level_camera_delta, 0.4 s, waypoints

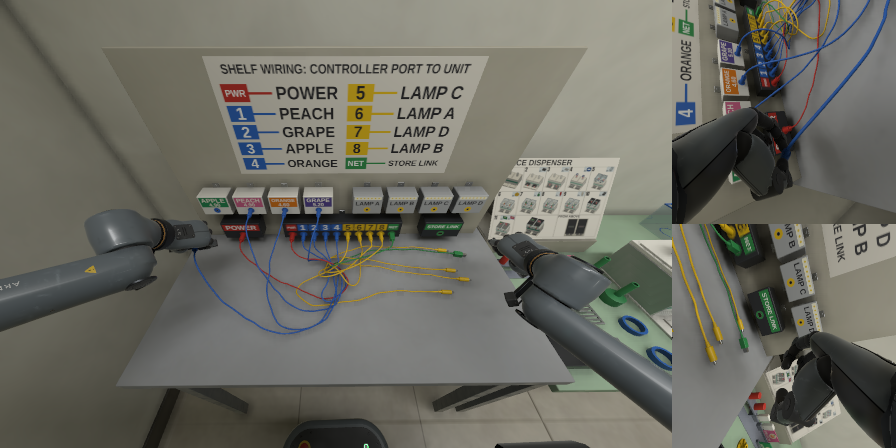R 458 481 356, 52 81 27, -24 -17 96, 16, tips 17 24 108, 26 69 109, 6 43 74, -13 40 66. L -376 463 387, -48 78 40, -80 -21 -57, 0, tips 16 -34 108, 25 -57 110, 6 -45 63, -14 -43 56. Base. Camera 622, 0 70 71, 100 0 0

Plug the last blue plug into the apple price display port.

R500500500500500500499t500500500m500500500r500500500 L506480543524544499501t506480490i499521484m500500500r500500500 B500500500
